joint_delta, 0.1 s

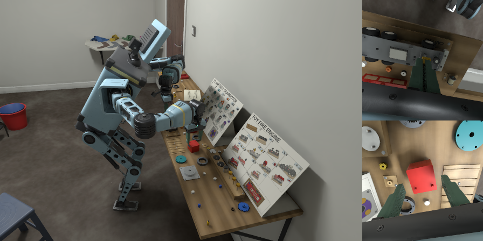R joints 121 64 -89 106 -90 91 -73, 496 -353 71, 0 0 -100, -90 -43 0, 66. L joints 131 1 -92 112 98 -85 125, 328 -66 98, 2 0 -100, -25 97 0, 3. Torso joints 343. Base. Camera 375 -1481 871, 3 86 -51, 100 -2 4

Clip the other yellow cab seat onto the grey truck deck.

R489499474500485467501500 L489498483504480510505497 B500500500
